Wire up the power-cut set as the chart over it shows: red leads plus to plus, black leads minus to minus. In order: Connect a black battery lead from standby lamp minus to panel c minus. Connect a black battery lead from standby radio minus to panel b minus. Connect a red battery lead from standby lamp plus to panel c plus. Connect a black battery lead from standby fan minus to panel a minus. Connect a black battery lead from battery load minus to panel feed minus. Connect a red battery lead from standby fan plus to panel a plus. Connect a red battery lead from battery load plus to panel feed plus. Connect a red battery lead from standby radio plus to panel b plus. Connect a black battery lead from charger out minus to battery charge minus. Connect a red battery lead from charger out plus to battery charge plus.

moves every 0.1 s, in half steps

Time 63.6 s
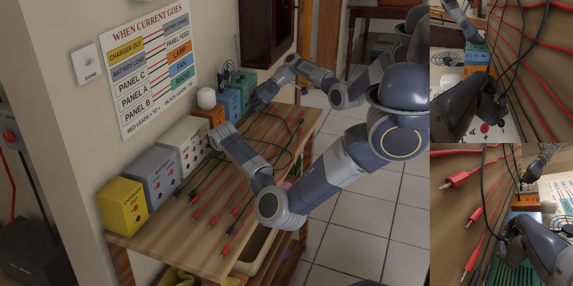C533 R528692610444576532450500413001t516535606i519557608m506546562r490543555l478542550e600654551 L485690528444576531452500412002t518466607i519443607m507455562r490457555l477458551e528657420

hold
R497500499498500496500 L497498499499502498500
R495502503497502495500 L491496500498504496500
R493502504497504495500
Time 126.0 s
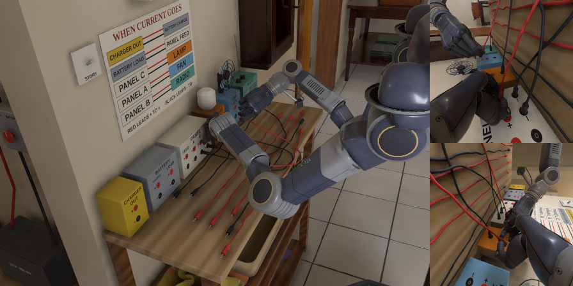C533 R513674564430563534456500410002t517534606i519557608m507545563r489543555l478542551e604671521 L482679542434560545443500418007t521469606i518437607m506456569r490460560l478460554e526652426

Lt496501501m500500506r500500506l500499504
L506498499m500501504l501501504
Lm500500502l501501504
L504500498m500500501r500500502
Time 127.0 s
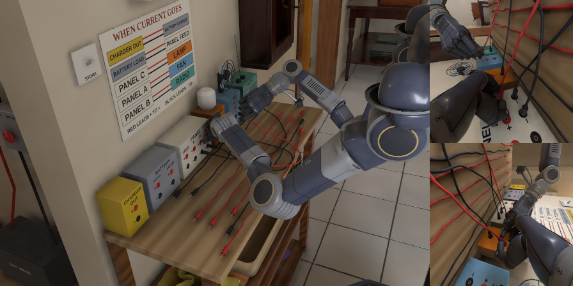C533 R513674564430563534456500410002t517534606i519557608m507545563r489543555l478542551e604671521 L483680542434560545443500418008t518470606i518436608m506457574r490460566l479461559e526653426

hold
L505498497
hold
L504500498
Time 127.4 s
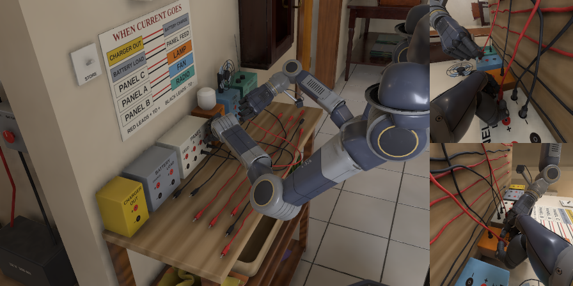C533 R513674564430563534456500410002t517534606i519557608m507545563r489543555l478542551e604671521 L484680542434560545443500418008t518470606i518436608m506457574r490460566l479461559e526653426

hold
L504500498
hold
L505496497499498498500t499500500
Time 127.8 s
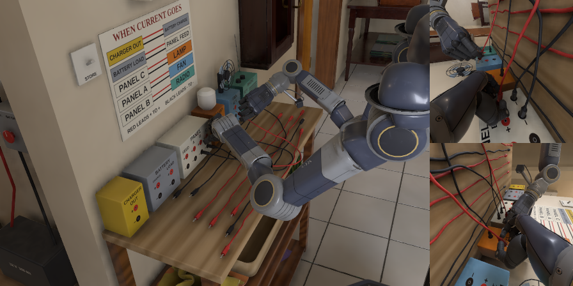C533 R513674564430563534456500410002t517534606i519557608m507545563r489543555l478542551e604671521 L484680542434561545443500418008t518470606i518436608m506457574r490460566l479461559e526654426

L509492495497496495500
L511490494495492491500
L511488492494490489500
L511486490494490489500
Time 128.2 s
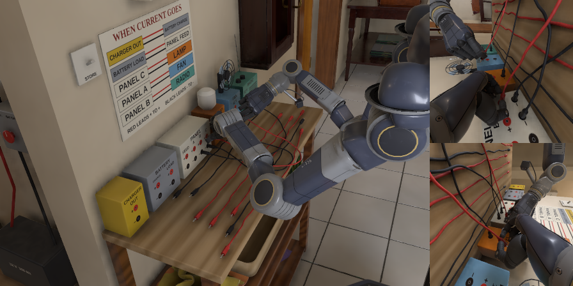C533 R513674564430563534456500410002t517534606i519557608m507545563r489543555l478542551e604671521 L486679540436567539448501414008t517470607i518436608m506457574r490460566l479461559e526653426

L511486490493490490500
L509488491493492490500t501500500
L508492494496494493500
L506494495498496496500
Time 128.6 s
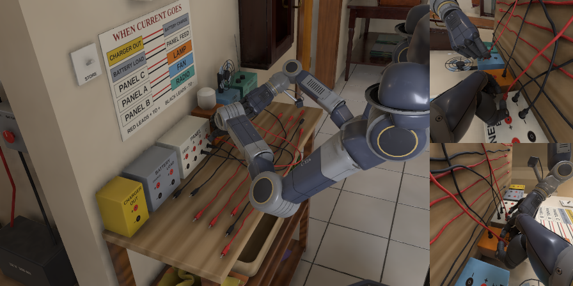C533 R513674564430563534456500410002t517534606i519557608m507545563r489543555l478542551e604671521 L488677539438572533453500412008t518470607i518436608m506457574r490460566l479461559e526652427

L504496495499498498500
L501498497
hold
hold
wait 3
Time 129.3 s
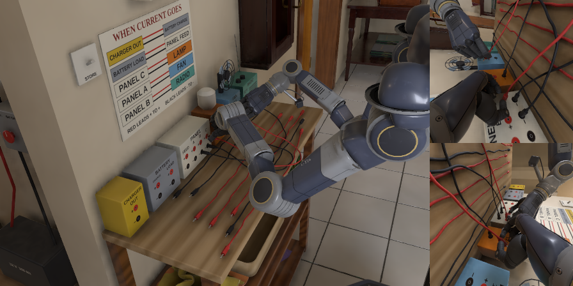C533 R513674564430563534456500410002t517534606i519557608m507545563r489543555l478542551e604671521 L488677538439572532453500411008t518470607i518436608m506457574r490460566l479461559e526652427

L502504499502500504500
L502508499504500507500
L501510497
L501508497
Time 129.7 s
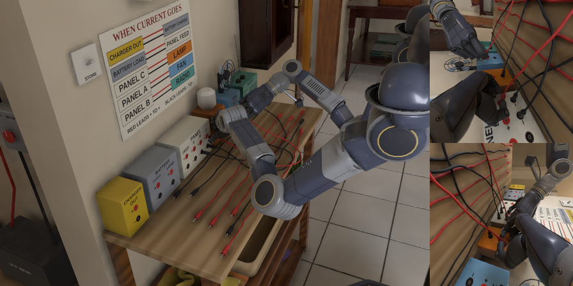C533 R513674564430563534456500410002t517534606i519557608m507545563r489543555l478542551e604671521 L488679538436570533453500411008t518470607i518436608m506457574r490460566l479461559e527654426

L501506497
hold
L502500499
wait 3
Lt500495500i501505500
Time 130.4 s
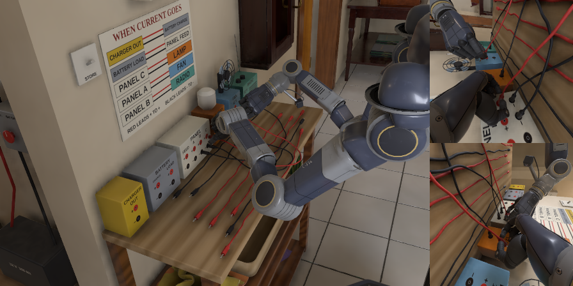C533 R513674564430563534456500410002t517534606i519557608m507545563r489543555l478542551e604671521 L488679538436570533453500411008t518470607i518436608m506457574r490460566l479461559e527654426

hold
Li501505500
Rt503510495i501491494 Li501505500
L501500497t500501500i500501500
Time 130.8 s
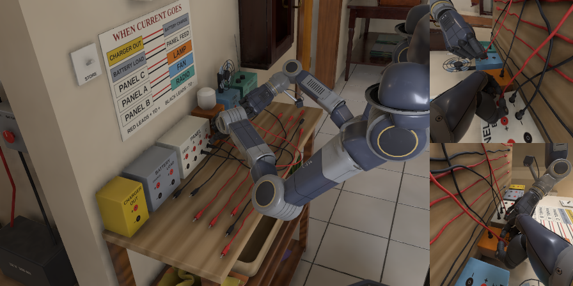C533 R513674564430563534456500410002t517534607i519557608m507545563r489543555l478542551e604671521 L488679538436570533453500411001t518465607i519442608m506457574r490460566l479461559e527654426

Lt501496496i501507496m500500499r500500499l500500499
Lt501487492i502513491m500500497r500500497l500500497
Lt502482488i503517487l501500497
Lt502482489i503517488m500500497r500500497
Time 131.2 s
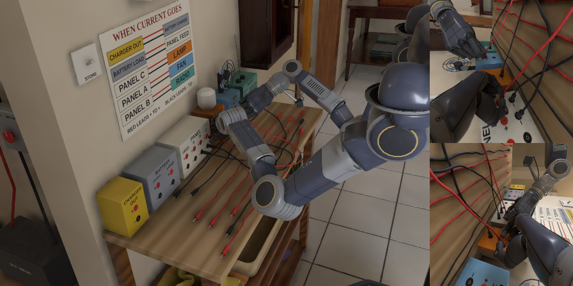C533 R513674564430563534456500410002t519534607i519556607m507545563r489543555l478542551e604671521 L488680538436570533454500411000t518465605i521443608m506457571r490460564l479461557e527654426

Lt502480489i502519487m500500497r500500497l501499498
L497498499m500500497l501500498
L489496501502500504500m500500497r500500497l500500498
L481494503t503480487m500500497r500500497l500500498
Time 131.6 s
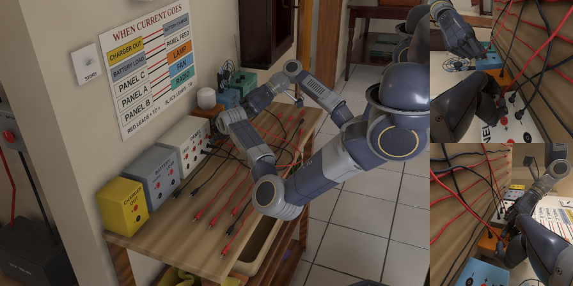C533 R513674564430563534456500410002t519534607i519556607m507545563r489543555l478542551e604671521 L487679538436569534453500412001t518465606i519443608m506457568r490460561l479461555e527654426

L478496505
L475496504m500500497r500499498l500499498
L473498505
Rt500511495i502492496 L473500505
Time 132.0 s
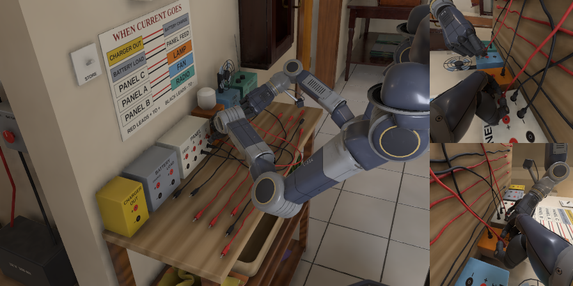C533 R513674564430563534456500410002t519534607i519556607m507545563r489543555l478542551e603671521 L486679539436569534453500412001t520466606i519443607m506457564r491460558l479460552e526653427

Lt500480488m500499499r499499499l500499499
L478502500
hold
L486504498i504518490m500499499r500499499l500499499
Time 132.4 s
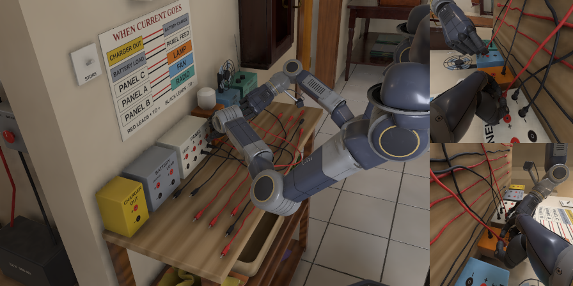C533 R513674564430563534456500410001t519534607i520557608m507545563r489543555l478542551e603671521 L485678540436569534453500412001t520466606i519444606m506456563r490459557l478459551e526652428

L494506497
L495506496
L495506496i504518489r500499499
hold
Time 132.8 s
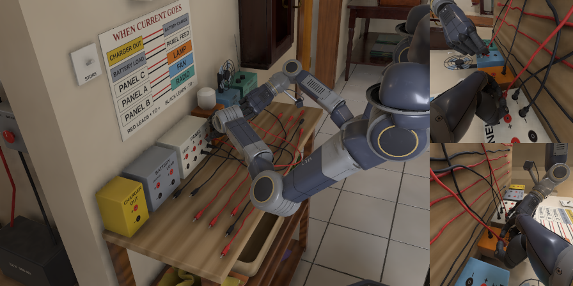C533 R513674564430563534456500410001t519534607i520557608m507545563r489543555l478542551e603671521 L485678540436568534453500412001t519465607i519444607m506455563r490458556l478458551e526652428

hold
Lt501489494i502510495
Lt500500499i500501500
Lt500502500i500499500
L495506496t500503500i500497500
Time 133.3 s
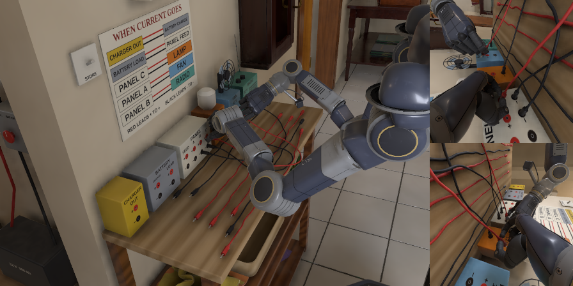C533 R513674564430563534456500410001t519534607i520557608m507545563r489543555l478542551e603671521 L484679540436569534453500412003t519466606i518442607m506455563r490457556l478458551e526652428

Rt499510494 Lt500505501i499496500
hold
Lt500502500i499497500
hold
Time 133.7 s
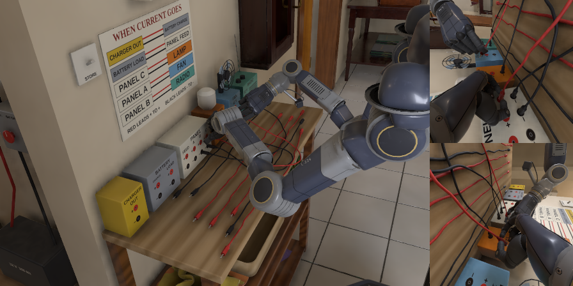C533 R513674564430563534456500410001t517535606i520557608m507545563r489543555l478542551e603671521 L484679540435569534454500411009t519470607i518438607m506455563r490457556l478458551e526653427

hold
L503498501i500499500m500501504r500501502l500502503
L504498500t499500500m500502507r500502506l500501503
Lm500501508r500501505l501502506
